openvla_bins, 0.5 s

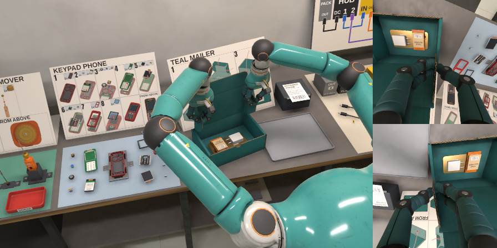R 251 -86 1384, 2 65 76, -93 29 -22, 0, tips 0 -8 145, 12 5 145, -12 8 146. L 51 -19 1333, 3 65 76, -91 33 -25, 0, tips 0 8 145, 12 -5 145, -12 -6 146. Base. Camera 1096, -6 -72 -69

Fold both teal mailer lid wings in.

138 163 128 189 110 150 1 128 128 128 128 128 128 128 128 128 140 162 128 194 114 132 0 128 128 128 128 128 128 128 128 128 128 128 128
